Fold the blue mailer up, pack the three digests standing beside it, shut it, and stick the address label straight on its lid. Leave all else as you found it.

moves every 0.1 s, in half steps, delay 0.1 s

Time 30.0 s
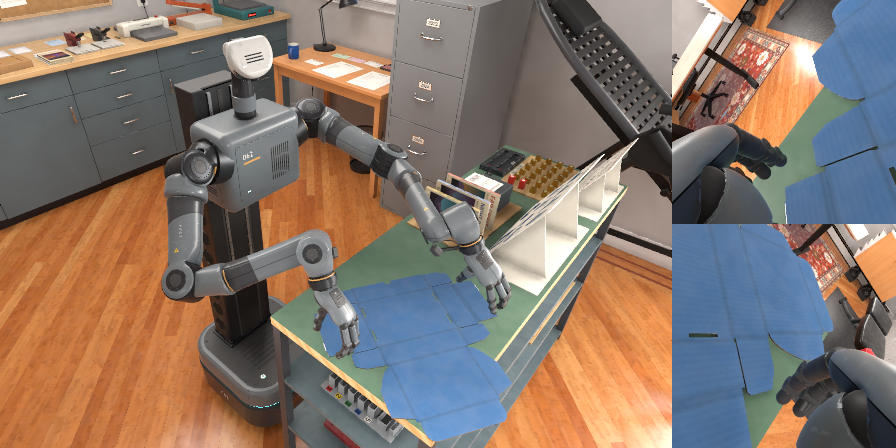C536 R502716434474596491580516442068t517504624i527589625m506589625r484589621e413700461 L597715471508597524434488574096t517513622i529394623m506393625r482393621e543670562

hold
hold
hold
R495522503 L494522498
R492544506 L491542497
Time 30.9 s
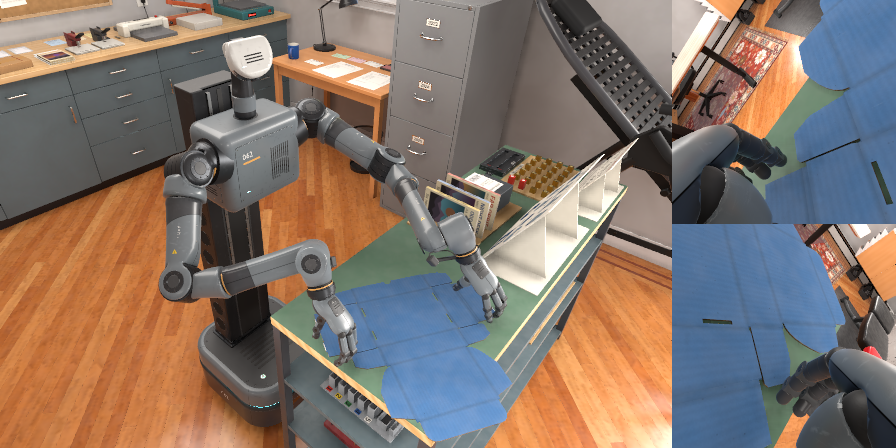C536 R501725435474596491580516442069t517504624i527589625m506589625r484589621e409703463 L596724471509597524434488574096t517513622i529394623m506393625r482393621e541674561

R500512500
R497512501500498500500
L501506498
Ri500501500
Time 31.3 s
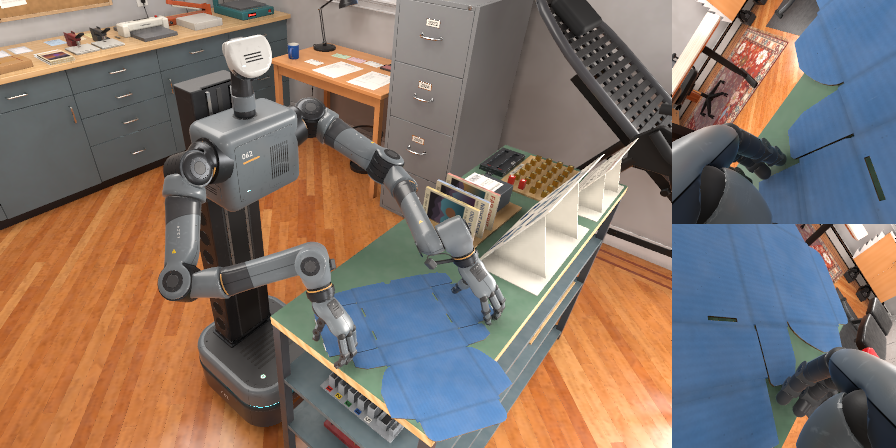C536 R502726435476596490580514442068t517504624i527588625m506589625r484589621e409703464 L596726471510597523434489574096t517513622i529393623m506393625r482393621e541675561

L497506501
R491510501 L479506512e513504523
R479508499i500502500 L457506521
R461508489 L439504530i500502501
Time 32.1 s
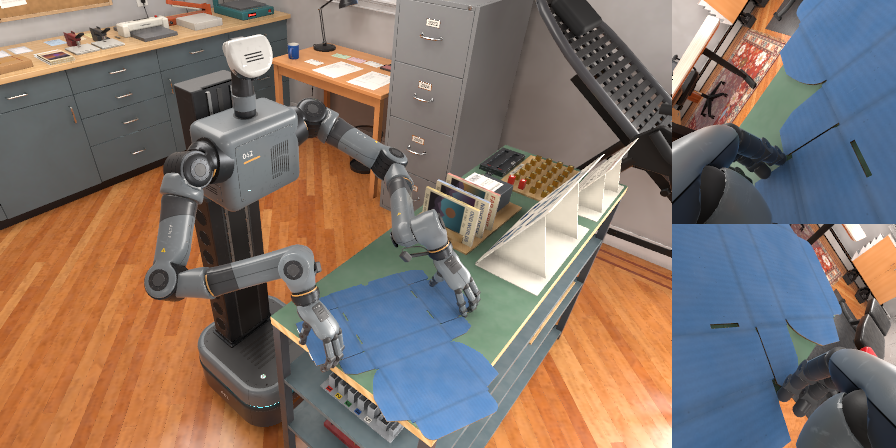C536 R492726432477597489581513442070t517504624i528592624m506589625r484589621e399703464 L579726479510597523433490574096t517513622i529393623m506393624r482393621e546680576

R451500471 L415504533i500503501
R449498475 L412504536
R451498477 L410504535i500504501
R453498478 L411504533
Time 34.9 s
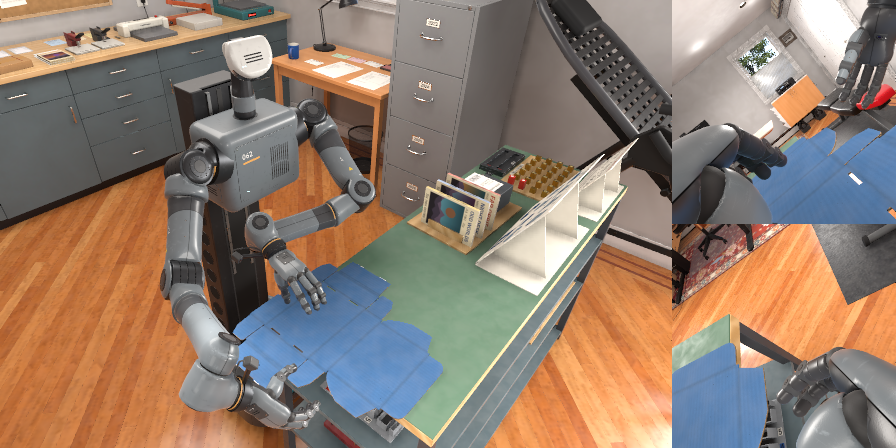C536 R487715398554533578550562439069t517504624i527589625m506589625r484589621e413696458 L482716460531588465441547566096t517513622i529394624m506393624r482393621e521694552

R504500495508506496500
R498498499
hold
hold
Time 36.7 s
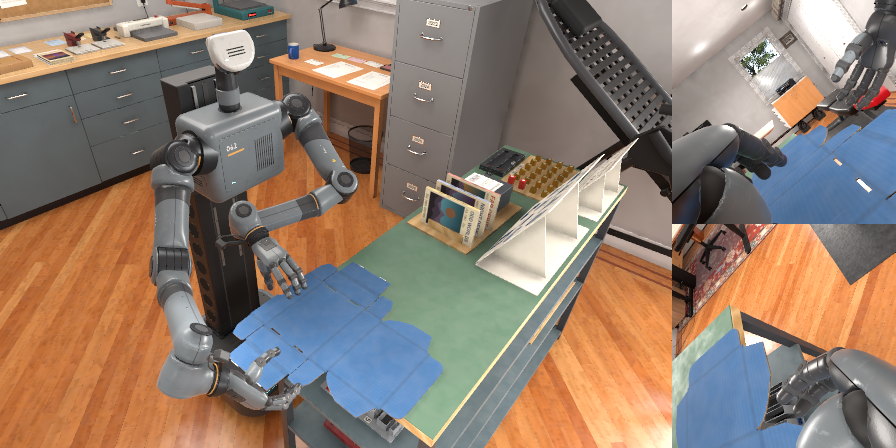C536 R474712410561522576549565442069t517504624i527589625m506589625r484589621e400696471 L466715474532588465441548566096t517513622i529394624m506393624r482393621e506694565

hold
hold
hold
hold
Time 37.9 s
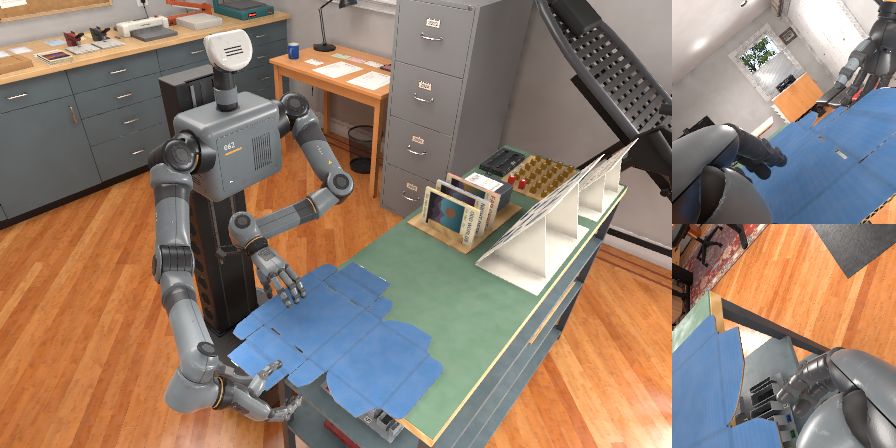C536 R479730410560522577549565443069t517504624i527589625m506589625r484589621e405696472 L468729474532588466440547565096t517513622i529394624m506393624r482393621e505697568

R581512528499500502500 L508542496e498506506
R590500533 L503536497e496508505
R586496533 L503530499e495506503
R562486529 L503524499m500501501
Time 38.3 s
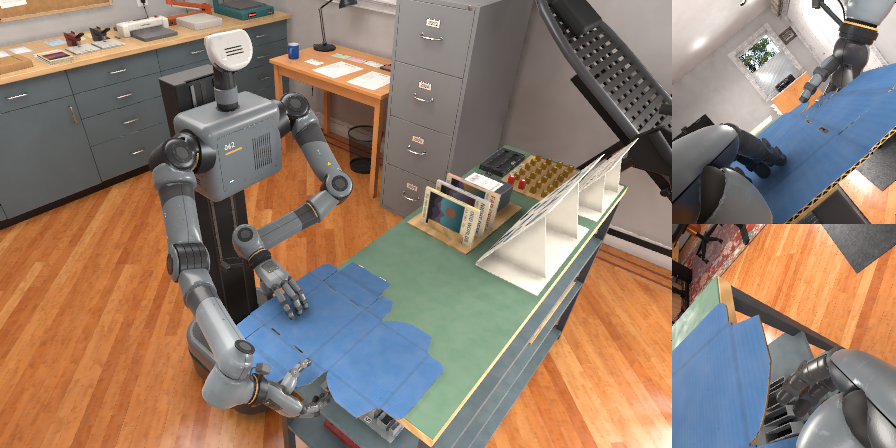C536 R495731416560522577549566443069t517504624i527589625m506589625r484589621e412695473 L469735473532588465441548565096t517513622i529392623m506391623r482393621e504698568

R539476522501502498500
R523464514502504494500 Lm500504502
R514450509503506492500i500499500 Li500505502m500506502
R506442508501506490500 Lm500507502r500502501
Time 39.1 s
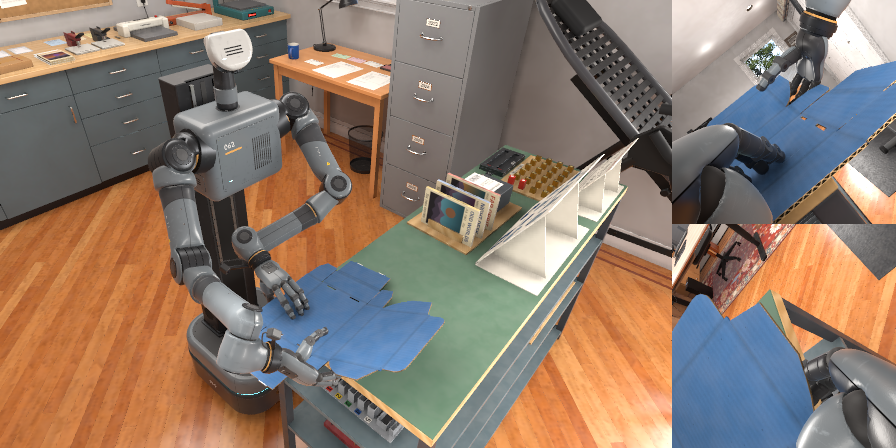C536 R502711424566514574553561441070t517504624i528591624m506589625r484589621e410704480 L470735473535586463441551563096t517513622i529390622m506387623r482391621e504699568

R478456528501498485500 Li499510503m500514503r500505501
R473460531499496485500i500496501 Li499510504m500515504
R468466533499496485500i500496500 L500520500506502506500i499511504m500516504
R463476536498496487500m500499500 L500522500503502503500
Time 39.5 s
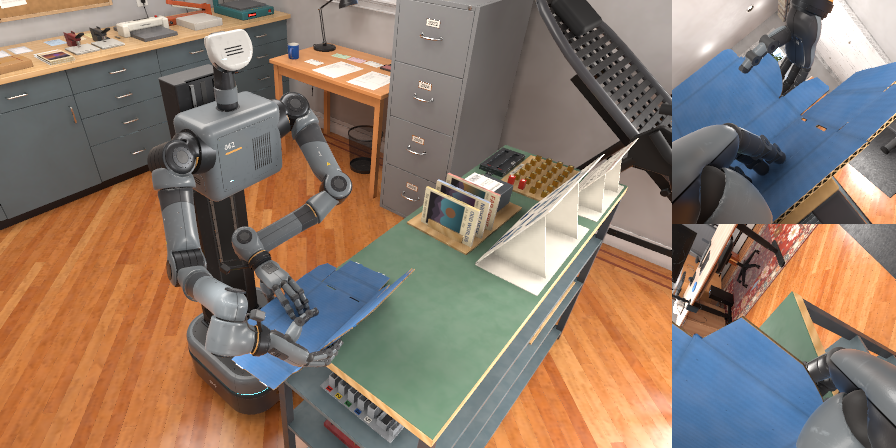C536 R497703430567508574559556441069t517504624i527589625m506590625r483592621e406709484 L470735472535586463441551563096t517513622i529391622m506388623r482393621e504698568

R457482538496496486500r500496500 L500526500499502497500m500517503
R455490540496496488500r501493500 L500530500494502492500i499510503r500503501
R455498540496496488500i500502500r501492500 L503532499489500490500m500515502
R457506538497498491500r501492500 L503532499487500487500
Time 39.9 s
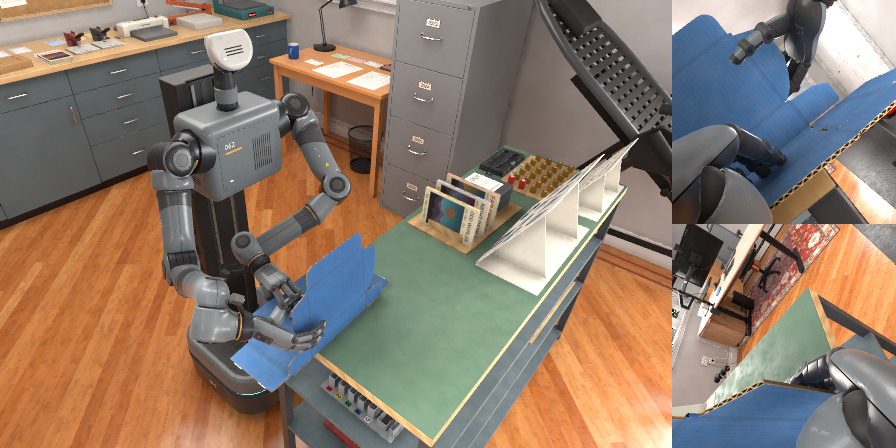C536 R488699438566504575565548441068t517504624i527587625m506589625r483593621e399715491 L470737472541580456446560559096t517513622i529394623m506392625r482395621e503699568

R458512537494498492500r501492500 L503534497487500487500r500501501
R459520533488498485500 L503532497487500487500
R464524530482498479500t500502500i500499500m500499500r500497501 L505532497489500488500
R468530527478498478500t500507500i500496500m500498500 L508528496494500494500r500501500e491502495
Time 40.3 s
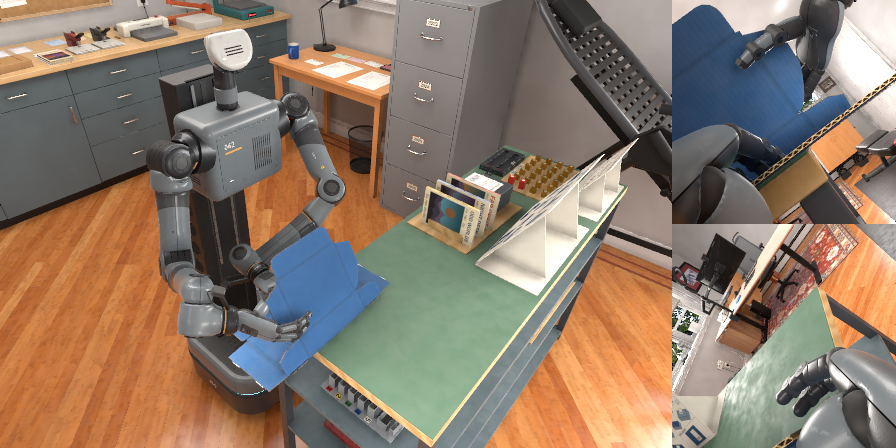C536 R478702447566503575571532437068t517504624i527588625m506589625r483592620e391722504 L471740471552565444456576547096t517513622i529393623m506392625r482393622e499701567

R470532526479498476500t501511500i500494500m500496500e472516545 L508524496497502497500m500515502
R475536525479500476500t501509500m500497500r500498500e462512538 L508522496i499510503
R475540523479500476500t501504500i500499500m500499500e461508533
R478544522480500478500i500497500m500496500r500498501e466504526 Lm500515501
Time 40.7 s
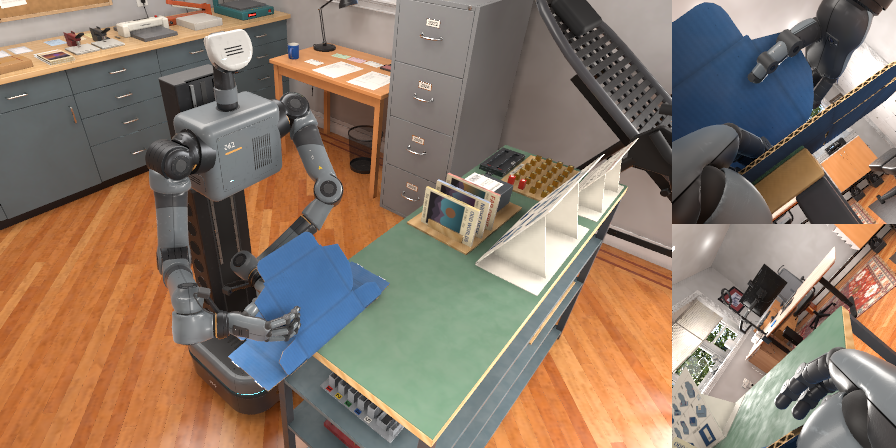C536 R472708452566503575575503434054t517514624i527583625m506586625r483598620e385725512 L471740471553560440459580544096t517513622i529393623m506392625r482393621e498701566

R481548519481500481500t500499500i500498500e469502523
R488538511490500492500t500498500i500499500m500497500r500496501e478502514 Li499510503m500515501
R494528504t500497500r500496501
Rt500497500i500501500m500501500 Lm500516502
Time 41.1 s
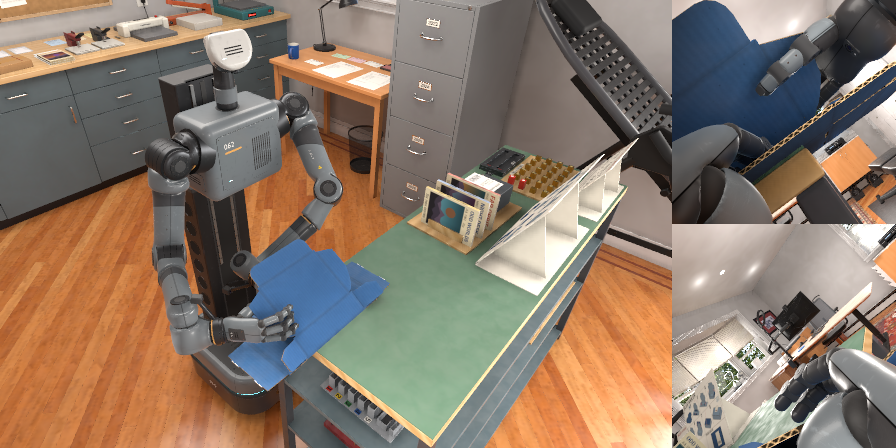C536 R469712455567503574574485434053t517512624i527582625m506582625r482601619e382725515 L471740471553560440459580544096t517513622i529393623m506392624r482393621e498701566

Rt500497500i500501500 L506520496507498504500
Ri500501500 Li499511503
Rr500495502
R503514497511500512500i500501500 Lr500501501
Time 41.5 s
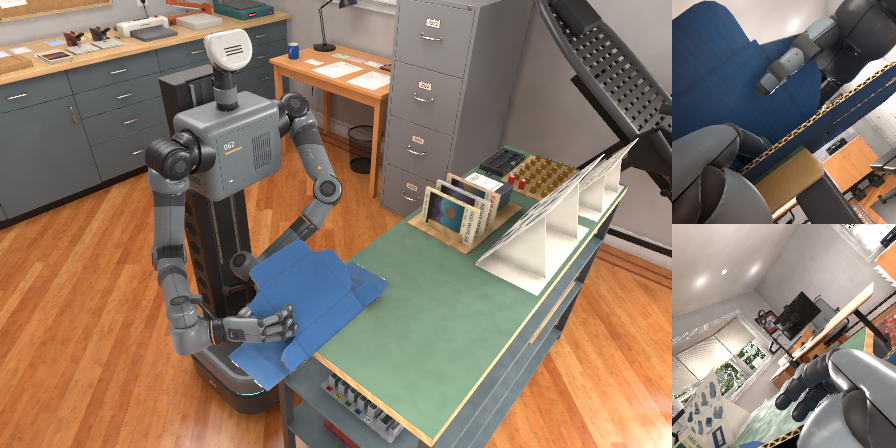C536 R469712455566503575574485435057t516510624i527582625m506583625r482602619e382725515 L471740471554560440459580544096t517513622i529394623m506393624r482393621e498701566

R513496487521500524500t501498500i500503500m500502500r501494502
R527476477533502539500t501495500i501506500m500505500r501491502
R536466470540502545500t501494500i501507500m500507500r501490501 Li499512503r500501500
R541464465540500543500t500495500m500506500r501491501 L505518497i499513503
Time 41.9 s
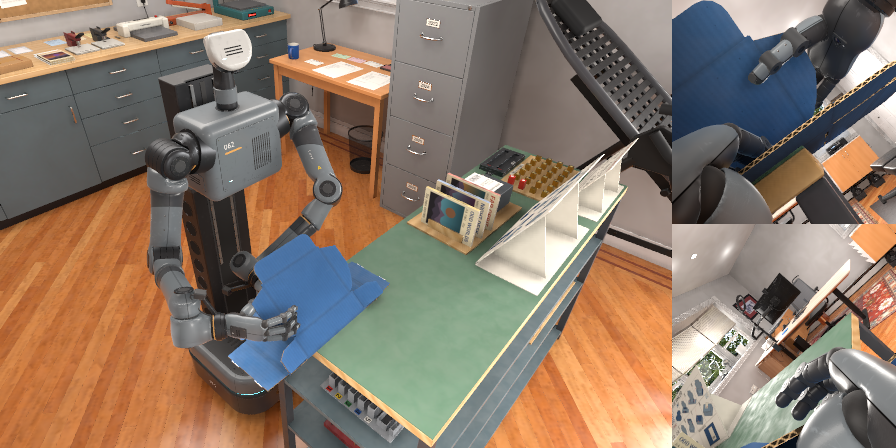C536 R473706451566504575574512434066t517505624i527588625m506588625r483598621e380723508 L471740470554560441459580544096t517513622i529394623m506393624r482393621e498701566

R545466460537500540500t500496500i500503500r501491500 Li499514503
R549470455534500537500r501491501 Li498515504
R556478447524500529500r501492500
R558488435514502520500r501493500
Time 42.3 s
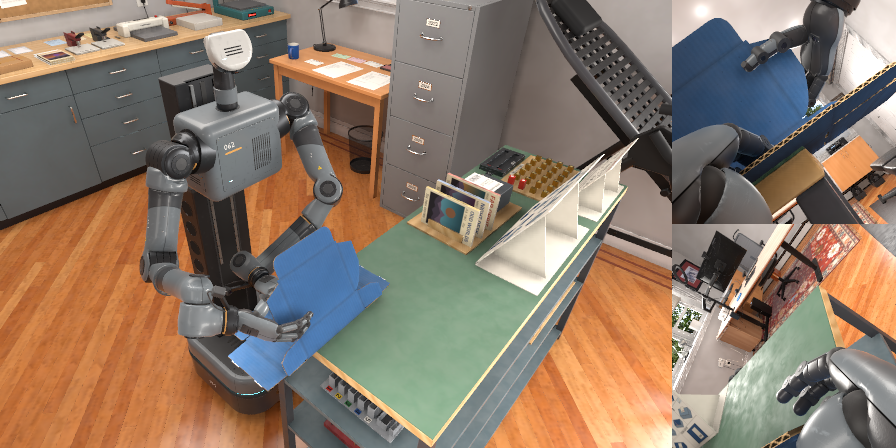C536 R481700444565503576569541440073t517501624i528590625m506591625r483592621e382718495 L471740470554560441459580544096t517513622i529394623m506393624r482393621e498701566

R548500421511504516500t500502500m500499500r500499500
R528510410509506518500t500507500i500497500m500498500 L505516497
R489510414506504513500t500512500i500495500m500497500 L504498501m500515502
R453504421t500499500i500501500m500501500r500503500 L504478508509500505500
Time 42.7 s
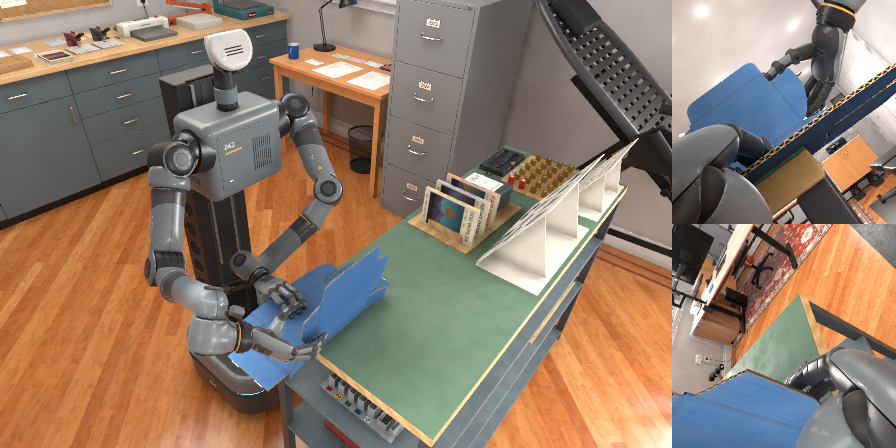C536 R488700426565505575562554443065t517507624i527588625m506589625r484589621e393705479 L472739471553561441459580545096t517513622i529397624m506396625r482394621e499700566

R442502434494498500500r500502500 L514464528509504505500r500499500
R446500452485490499500 L527456551506510506500m500506501e574474536
R463498479475480498500 L541454567504512506500i501495499m500493499e587464548
R478500497463472496500 L545458568505512504500i501488497m500487498e582462557
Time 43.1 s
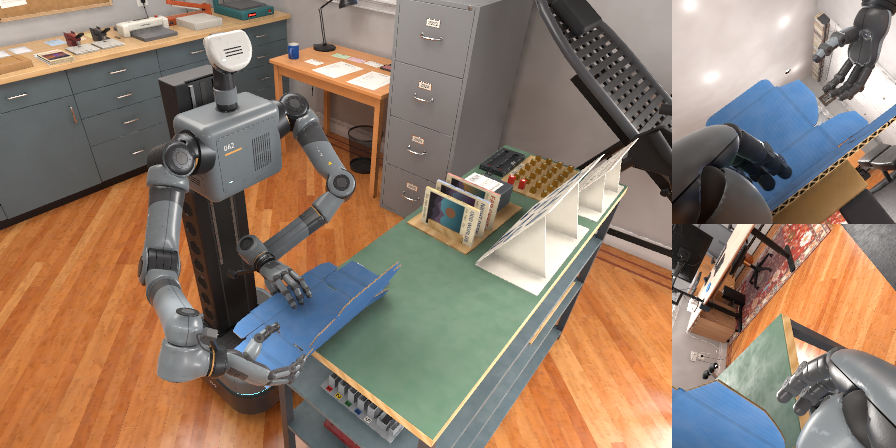C536 R476701415559512579567548443072t517503624i528591625m506591625r483591621e393698472 L476731480547565441459576551090t517513622i528408627m506406627r482393621e513695573

R487502508460468495500 L528474541503508503500i501487497m500487498
R485502512458466494500 L509490516i501491498
R484502511458466494500
R484502511458466494500
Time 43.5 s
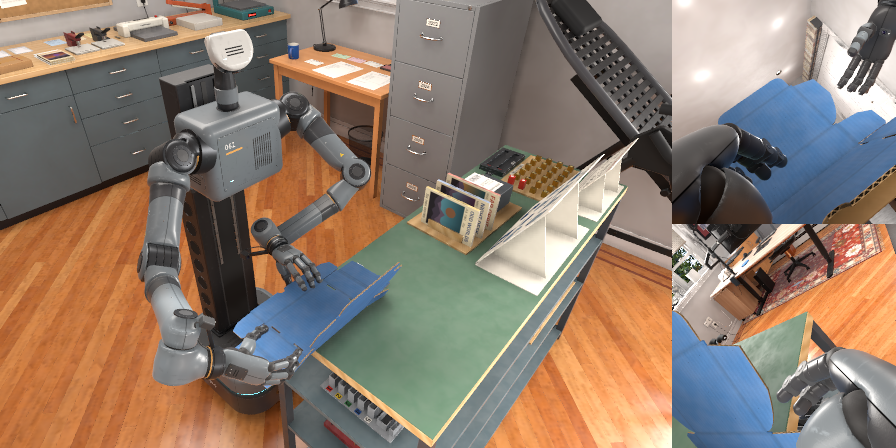C536 R472702417540536584582527450072t517502624i528591625m506591625r483591621e395693469 L480727485544567440460574554096t517513622i529395624m506393625r482393621e519692579

R485500512455466495500
R487500514455466495500
R488500517458464494500
R489502520458464494500
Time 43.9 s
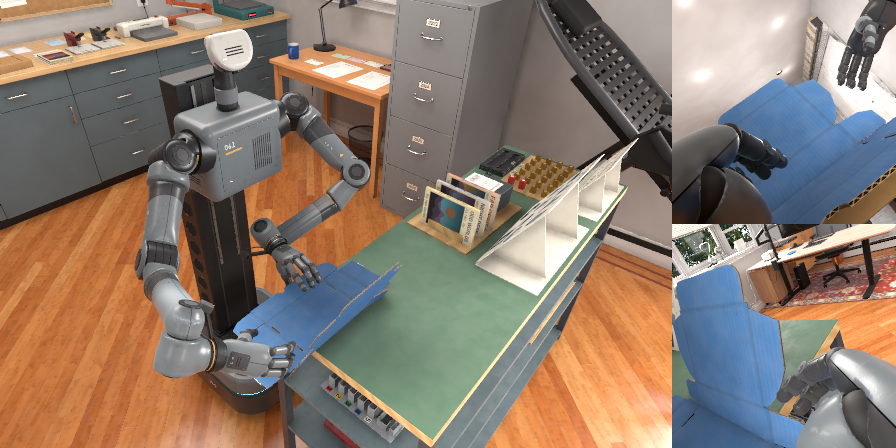C536 R469703419523559578593511464072t517502624i528591625m506591625r483591621e395690468 L480727485544567440460574553096t517513622i529396624m506393625r482393621e519692578

R490502522458464494500
R494502525458466494500
R499502529458466494500
R501502530458466494500
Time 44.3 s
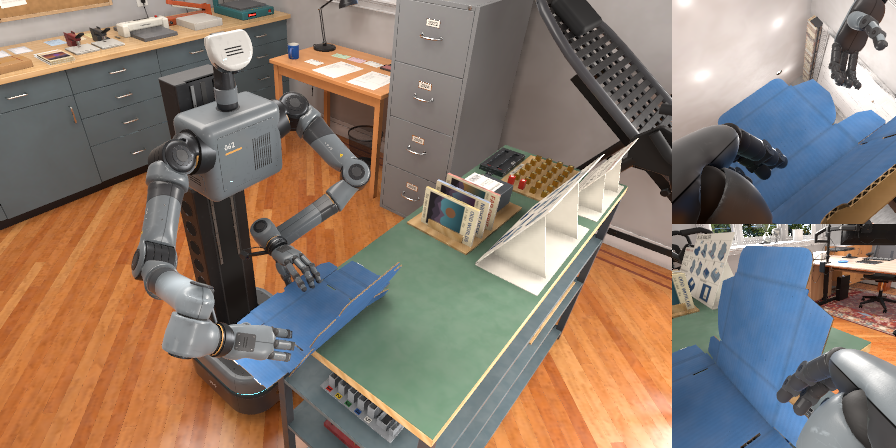C536 R467704424508580559599499489072t517502624i528591625m506591625r483591621e393691468 L480727485544567440460574553096t517513622i529396624m506393625r482393621e519692578

R502504532458466494500
R503504535457464496500
R505504535458464494500
R505504535458466494500 L500500500
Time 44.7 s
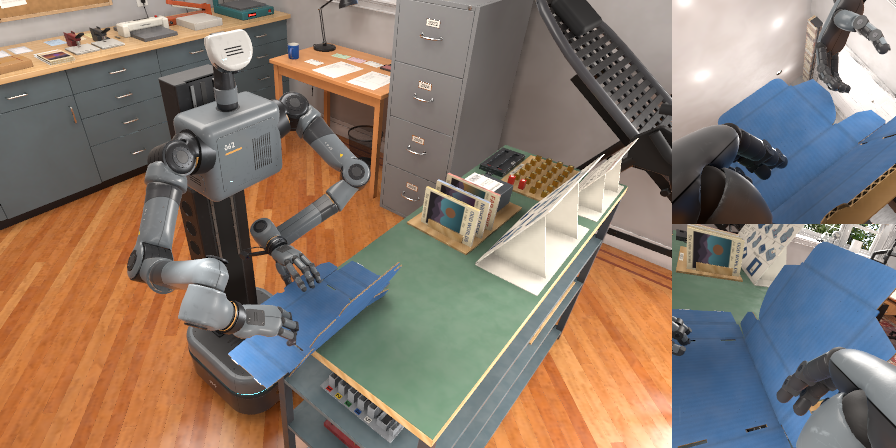C536 R467705430499595531599495517072t517502624i528591625m506591625r483591621e390693470 L480727485544567440460574553096t517513622i529396624m506393625r482393621e519692578

R503504535458466494500
R502504532461468495500
R501504522476480496500
hold
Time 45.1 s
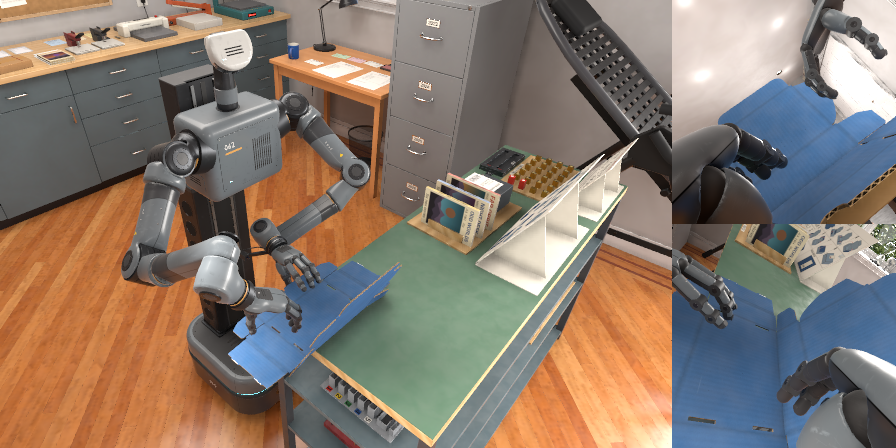C536 R468707436500600501591500541072t517502624i528591625m506591625r483591621e385696472 L480727485544567440460574553096t517513622i529396624m506393625r482393621e519692578

hold
hold
R519518525t500502500i500499500m500497500r500497500 L500498506t500498501i500502501m500503500r500503500
R537536548t500508500i499493500m500492500r501492500 L500496513501502498500t500492502i499508501m500508500r501509500
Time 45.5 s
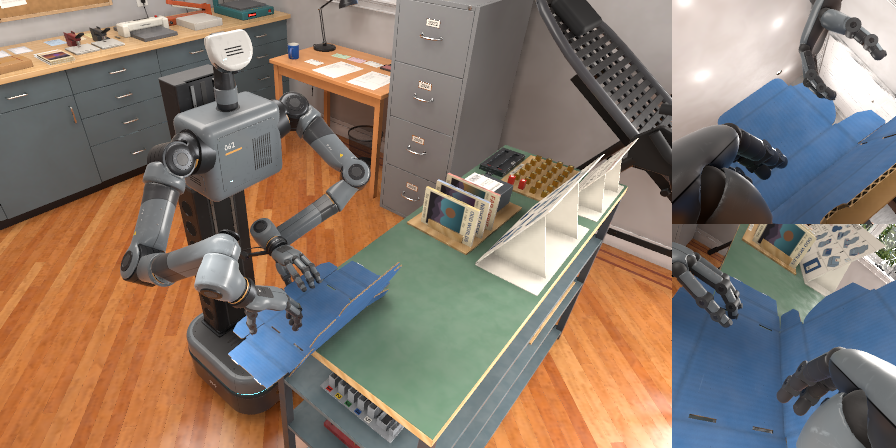C536 R469708438500600500591500541072t517503624i528591625m506591625r484590621e384698473 L480727486544567440460574553096t517513622i529396624m506394625r482393621e519692579

R543544559499500502500t500511500i499490500m500488500r501488500 L501498511t500489502i499511501m500512500r501512500
R543544559t500511500i499490500m500489500r501490500 L500498506498500499500t500486501i499511500m500512500r501511500
R540542556t500503500i500497500m500495500r500495500 Lt500490500i499509499m500512500r501511500
R536542550t500502500i500495500m500497500r500498500 L497498501498500499500i499509499m500512500r501511500
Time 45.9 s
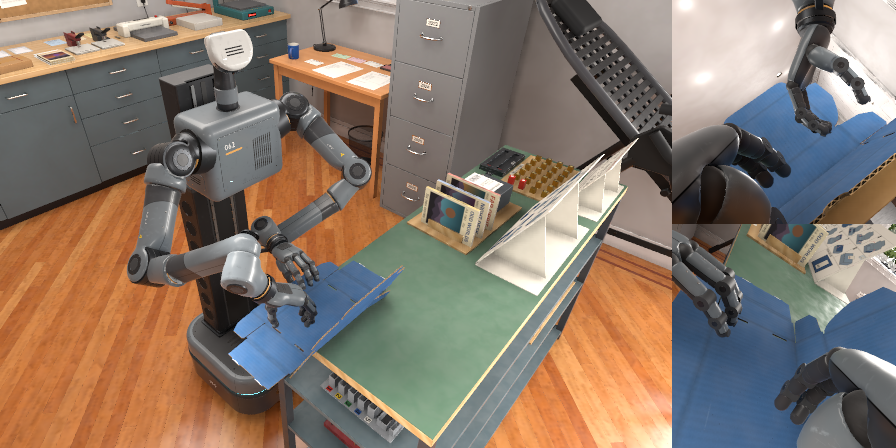C536 R477717449499600500591501541051t517513624i527581625m506579625r485579621e386702476 L480727487544566439461575553078t517502624i528409625m506406625r483406621e520692579

R526542536t500498500i500499500m500499500r500499500 L497498501i499510500m500512500r501511500
R516542520t500506499i500495499m500497499 L499498504t500498498i499506500m500511500r501511500
R508536509t500501500i500498500m500499500 L499498504499500497500t500492499i500505500m500505500r500505500
R501532503t500505500i500496500m500499500 L499498502t500488500i500504500m500504500r500505500
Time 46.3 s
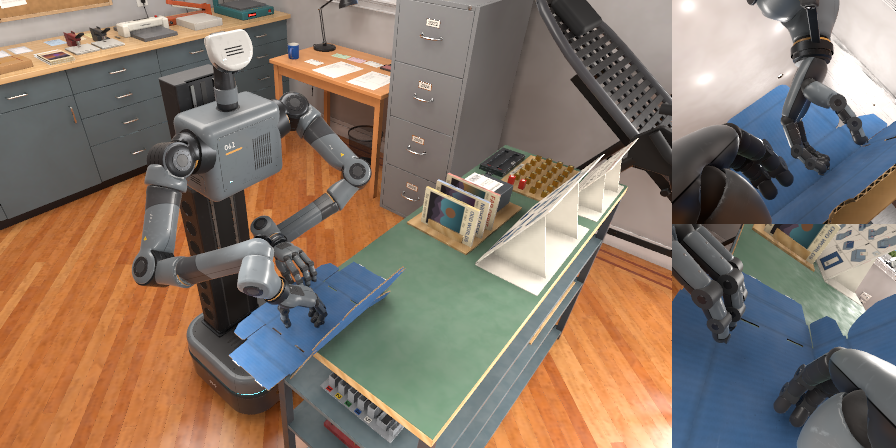C536 R482726456500600500591500541045t517516623i526577625m506576624r485578621e387706480 L479726488545565439461576553058t517494624i527419625m506421625r484420621e520692580

R500530500t500500501i500501500m500501500 L497496501t500496500
R498534499t500501500i500501500m500501500 L499494502t500486499i499511499m500506499
R498538499 L500480500503504503500t501474496i499516497m500510498r501507500
Ri500502500 L502464494508506507500t502471495i499516497m500510498e520476503
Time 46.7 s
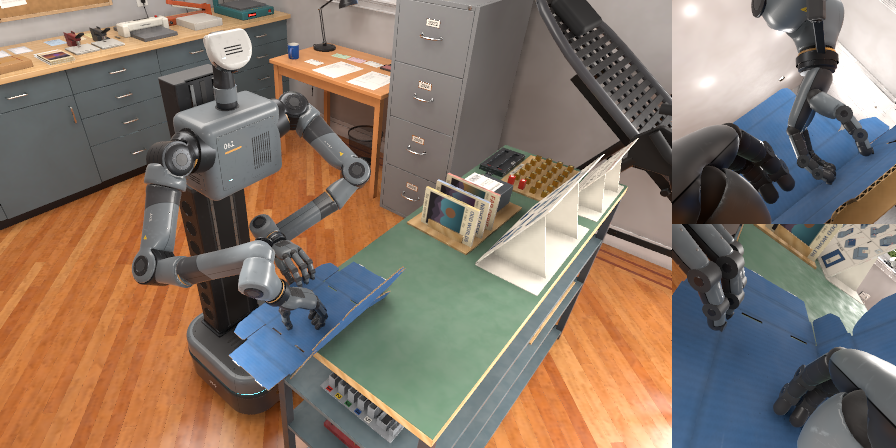C536 R483727456500600499591500541046t517515624i526576624m506577624r485578621e387706480 L479725489545565439462576553044t517485623i526426624m506425624r485422621e520692579

L508456488512506508500t500502501i501493501m500496501r500499500e525468502
Rt500503500 L515454482516508510500t500510501e525466506
Ri500503501 L521460475517508512500t500512501e525466508
L527468471517506512500t499503499e523466508
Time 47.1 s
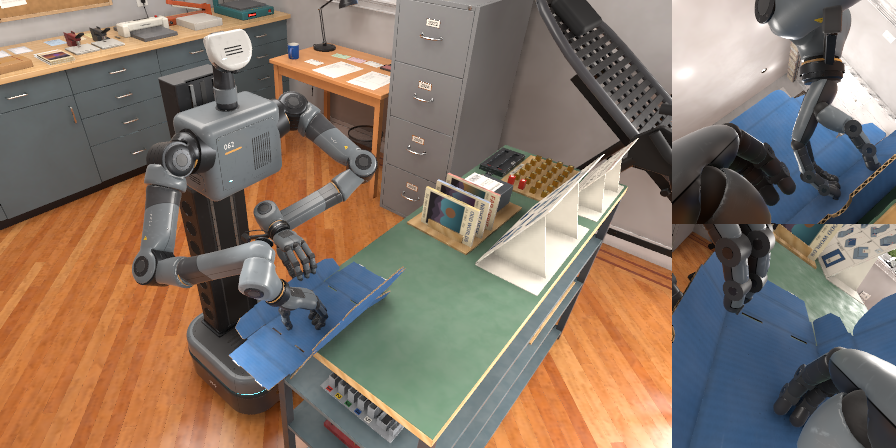C536 R483727456500600499591500541046t517515623i526576624m506577624r485578621e387707480 L481716486536575444460567563050t517490624i526424625m506423625r485423621e526684581

Ri500503501 L532478467518506510500
Rt501504501 L537486464520508511500t499493500
Ri500504501 L540496463520508511500t499490500
L543508462520506511500t499488500e513472504
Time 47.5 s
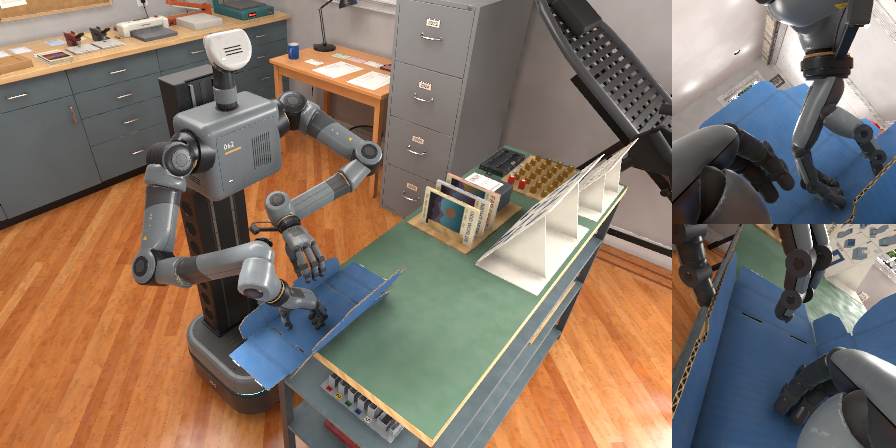C536 R483727456501600499591500541046t517515623i526577624m506578624r485578621e387707480 L486712481528583452459556572055t518494624i526423625m506423625r485422621e529680582

L543520462520504511500t498487500e509476499
L540528463518502510500t498488499e504484495
L527524475t499489499
L513514492504500501500
